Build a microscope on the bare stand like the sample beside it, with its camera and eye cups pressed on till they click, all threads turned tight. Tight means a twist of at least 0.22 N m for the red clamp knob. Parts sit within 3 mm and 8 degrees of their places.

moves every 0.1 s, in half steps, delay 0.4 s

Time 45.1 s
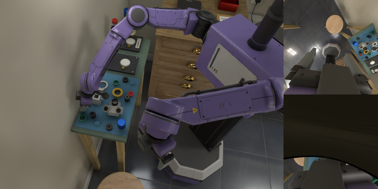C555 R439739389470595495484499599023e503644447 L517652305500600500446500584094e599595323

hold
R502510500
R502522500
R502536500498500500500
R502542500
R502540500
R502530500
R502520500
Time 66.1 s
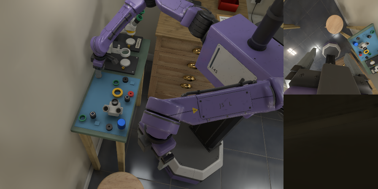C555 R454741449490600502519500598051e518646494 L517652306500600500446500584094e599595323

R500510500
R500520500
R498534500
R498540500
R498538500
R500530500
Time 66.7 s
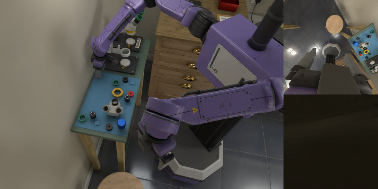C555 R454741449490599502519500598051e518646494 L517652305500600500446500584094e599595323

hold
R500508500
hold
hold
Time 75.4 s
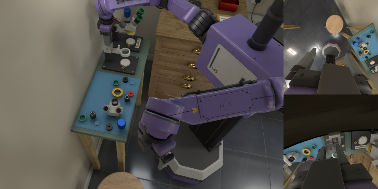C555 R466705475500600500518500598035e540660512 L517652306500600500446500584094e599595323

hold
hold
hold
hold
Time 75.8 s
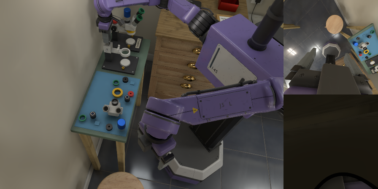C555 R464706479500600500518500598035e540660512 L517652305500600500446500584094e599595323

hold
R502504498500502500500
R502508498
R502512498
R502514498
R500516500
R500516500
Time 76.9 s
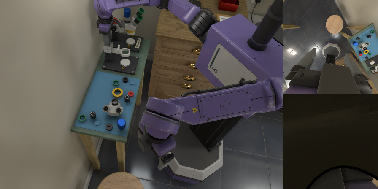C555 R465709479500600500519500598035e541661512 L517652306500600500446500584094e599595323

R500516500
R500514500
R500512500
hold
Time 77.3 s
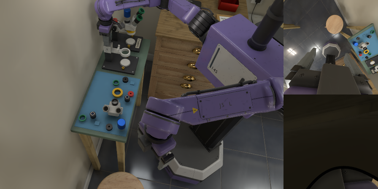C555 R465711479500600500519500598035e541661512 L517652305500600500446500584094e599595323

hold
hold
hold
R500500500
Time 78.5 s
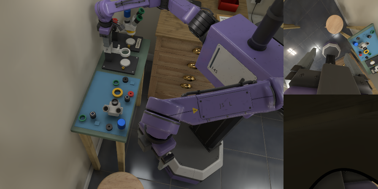C555 R464713479500600500519500598035e541661512 L517652305500600500446500584094e599595323

R500476500
R505460495500498500500
R516452479500490500500
R530460459500480500500
R547482434500468500500
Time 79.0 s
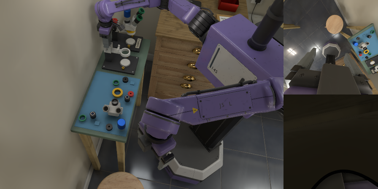C555 R464713479500600500519500598046e541661512 L517652305500600500446500584094e599595323

R561506414500460500500
R570522399500454500500
R575530394500450500500
R576532392498448498500
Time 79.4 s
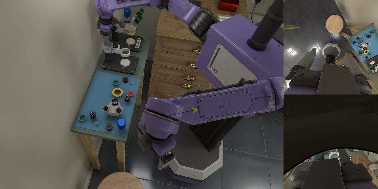C555 R466707476500600500515500599046e541661513 L517652306500600500446500584094e599595323

R575534394498448498500
R571540394498448498500
R565548394498448500500
R558556397498448500500
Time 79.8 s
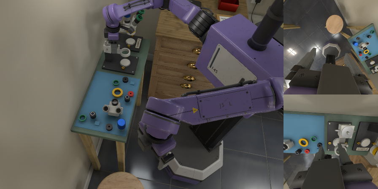C555 R476709462500600501491499600046e542662513 L517652306500600500446500584094e599595323

R552564398498448500500
R544572398498448500500
R539578402498450500500
R532580408498452500500
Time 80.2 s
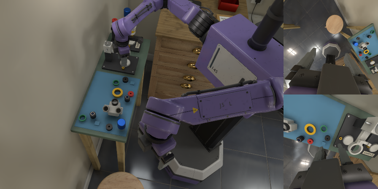C555 R488715445500600501463499593046e538658511 L517652306500600500446500584094e599595323

R528580420498458500500
R519572445498470500500
R512560468
R505538487
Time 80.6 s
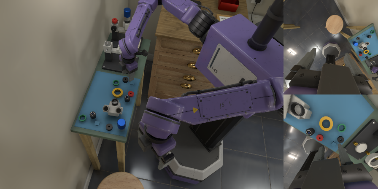C555 R495726429500600501439500579046e526648503 L517652306500600500446500584094e599595323

hold
hold
hold
hold
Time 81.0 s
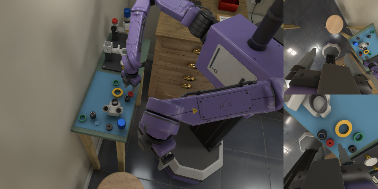C555 R499738418500600501425500566046e515642490 L517652305500600500446500584094e599595323

hold
hold
R500512500
R500522500
R500536500
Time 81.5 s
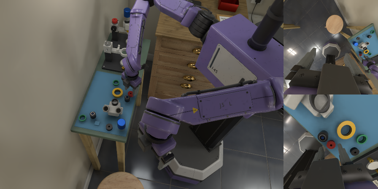C555 R499740418500600500424500565046e514642488 L517652305500600500446500584094e599595323

R498542502
R500540502
R500532502
R500520500
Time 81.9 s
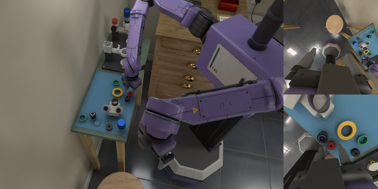C555 R499742418500600500424500565046e514643488 L517652306500600500446500584094e599595323

hold
hold
hold
hold
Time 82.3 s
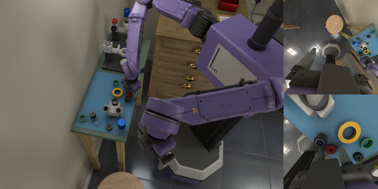C555 R499748418500600500424500565046e512644485 L517652305500600500446500584094e599595323

R500500500500498500460
R500500500500498500460
R500500500500500500465
hold
hold
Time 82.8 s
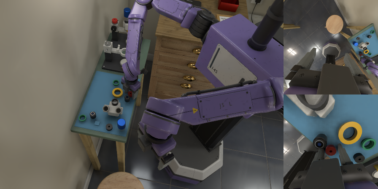C555 R499749418500600500424500565046e512644484 L517652305500600500446500584094e599595323

hold
R502478500
R499456506500498500500
R485436526500492500500
R469426553500486500500
R457426577502482500500
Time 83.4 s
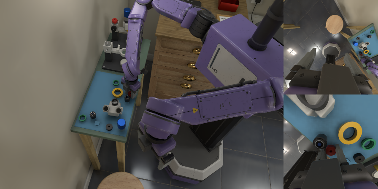C555 R499749418500600500424500565033e512644484 L517652305500600500446500584094e599595323

R449428594502478500500
R444432601502474500500
R441432605500474500500
R441434605500472500500
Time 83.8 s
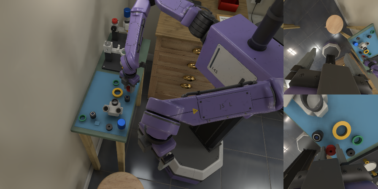C555 R496739423500600499421500562033e516643491 L517652305500600500446500584094e599595323

R441434607502474498500
R440434609502474498500
R438432608502474500500
R438432608502474500500
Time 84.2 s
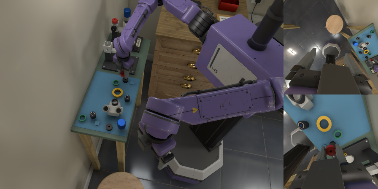C555 R487728438500600499414500551033e530651506 L517652306500600500446500584094e599595323

R439432606502474500500
R444436601502474500500
R447440594502476500500
R456450581502480500500
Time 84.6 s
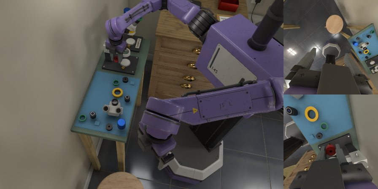C555 R477717455500600499407501537033e539660511 L517652305500600500446500584094e599595323

R463462566502484500500
R475484544
R485504526
hold
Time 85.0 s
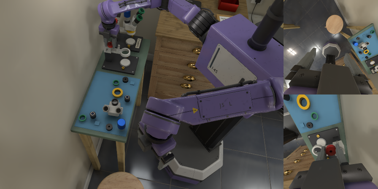C555 R468707471500600499403500524033e541662512 L517652306500600500446500584094e599595323

R497508504500498500500
hold
hold
hold
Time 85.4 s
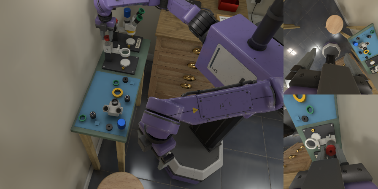C555 R464705478500600500402500519033e540661512 L517652306500600500446500584094e599595323

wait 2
R502502500
R502506500
R504510501
R502514500
R502514500
R500516500
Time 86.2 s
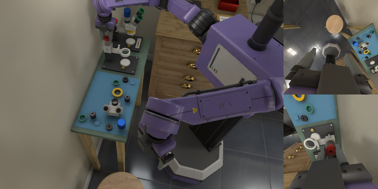C555 R464705478500600500402500518033e540661512 L517652306500600500446500584094e599595323

R500516500
R500516500
R500514500
R500512500
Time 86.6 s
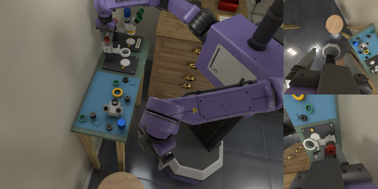C555 R464707478500600500402500518033e541662512 L517652306500600500446500584094e599595323

R502508500
hold
hold
R502502500500508500500
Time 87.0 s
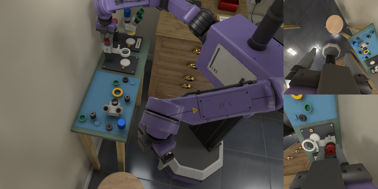C555 R464710478500600500402500518033e541662512 L517652305500600500446500584094e599595323

R502502500498544500500
R502502500500586500500
R502502500500618500500
R502502500500634500500
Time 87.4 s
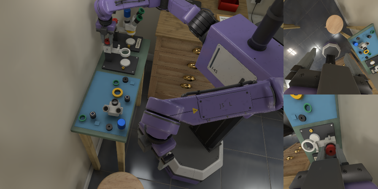C555 R464711478500600500402500518033e541662512 L517652305500600500446500584094e599595323

R502502500500638500500
R502502498500640500500
R502502498500642500500
R502502498500642500500
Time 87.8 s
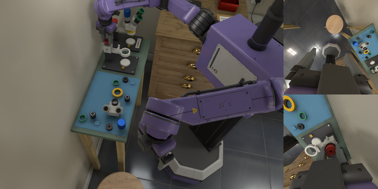C555 R464711478500600500414500551033e541661512 L517652305500600500446500584094e599595323

R502502498500642500500
R502502498500642500500
R502502498500642500500
R502502498500642498500
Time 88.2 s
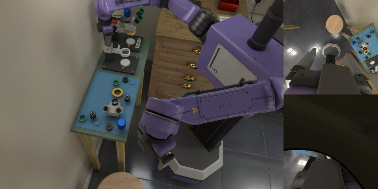C555 R464711478500600500473500596033e541659513 L517652306500600500446500584094e599595323

R502502498498642498500
R502502498498642500500
R502502498498642498500
R502502498498634498500
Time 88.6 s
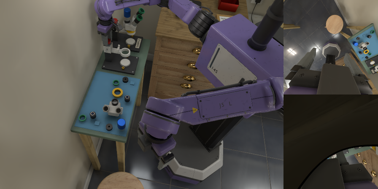C555 R464711479500600500549500587033e541658513 L517652306500600500446500584094e599595323

R502502498498598498500
R502502498500550500510
R500502498500478500508e498510498
R500500498500420500500
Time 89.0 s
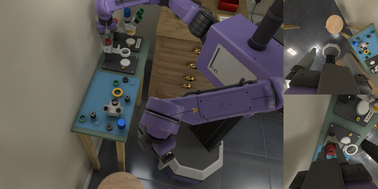C555 R464711479500600500596500528033e541657513 L517652306500600500446500584094e599595323

R500500498500378500500
R500500500500362500500
R500500500500356500500
R500498500500354500500
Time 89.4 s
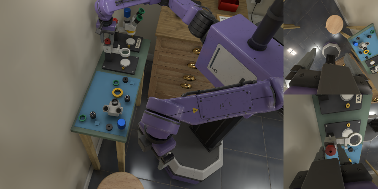C555 R464711479500600500600500492041e541657513 L517652305500600500446500584094e599595323

R500500500500352500500
R502500500500352500500
R500500500500352500500
R500500500500352500500
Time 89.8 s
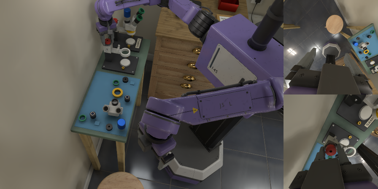C555 R464711478500600500582500558041e541658513 L517652305500600500446500584094e599595323

R500500498500354500500
R500500498500354502500
R500498500500354502500e500514498
R500498500500352502500
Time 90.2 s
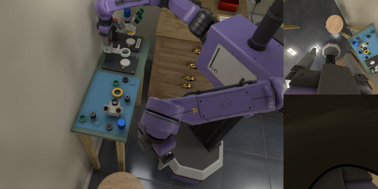C555 R464711478500600499514501599041e541659513 L517652305500600500446500584094e599595323

R500500500500352500500
R502500500500352500500
R500500500500354500500
R500500500500360502500e502514498
